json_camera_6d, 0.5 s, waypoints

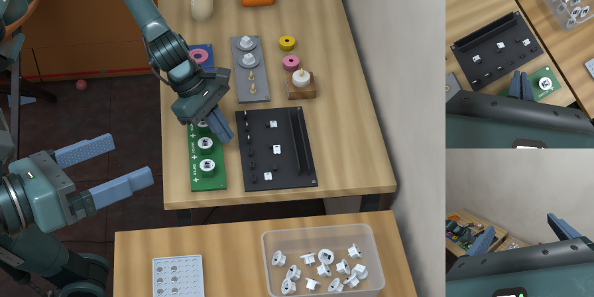R -120 14 884, 86 -35 37, 49 33 -81, 110. L 5 -27 1472, 50 73 46, -59 68 -43, 2. Base. Camera 1946, -3 -67 -75
{"right": {"position": [-0.120, 0.014, 0.884], "rotation": [-0.161, -0.878, -0.452, 0.485, 0.328, -0.810], "gripper": 0.110}, "left": {"position": [0.005, -0.027, 1.472], "rotation": [0.629, 0.053, -0.776, -0.593, 0.678, -0.434], "gripper": 0.002}, "base": [0.000, 0.000, 0.000]}

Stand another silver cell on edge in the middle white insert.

{"right": {"position": [-0.120, 0.014, 0.884], "rotation": [-0.161, -0.878, -0.452, 0.485, 0.328, -0.811], "gripper": 0.110}, "left": {"position": [-0.026, -0.029, 1.474], "rotation": [0.809, -0.273, -0.520, -0.035, 0.862, -0.506], "gripper": 0.000}, "base": [0.000, 0.000, 0.000]}
